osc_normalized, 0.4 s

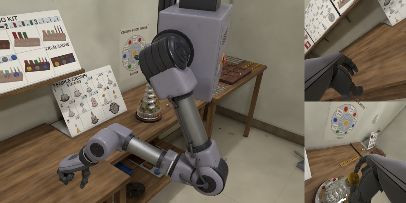R 328 -554 246, 3 0 -100, 4 -100 0, 20, tips 15 22 108, 23 70 109, 5 44 64, -12 42 57, -28 39 52. L 297 288 197, 6 6 -100, -100 5 -5, 40, tips 15 -19 124, 23 -75 125, 5 -74 125, -11 -40 66, -27 -38 59. Base. Camera -163 915 888, 28 -85 -45, -94 -33 5

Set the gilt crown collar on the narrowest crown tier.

[-0.002, -0.003, -0.043, 0.000, 0.000, 0.000, 0.90, 0.000, 0.000, 0.000, 0.000, 0.000, 0.000, 0.000, 0.000, 0.000, 0.000, 0.000, 0.000, 0.000, 0.000, 0.000, 0.000, 0.000, 0.000, 0.000, 0.000, 0.000, 0.16, 0.000, 0.000, 0.000, 0.000, 0.000, 0.000, 0.000, 0.000, 0.000, 0.000, 0.000, 0.000, 0.000, 0.000, 0.000, 0.000, 0.000, 0.000]
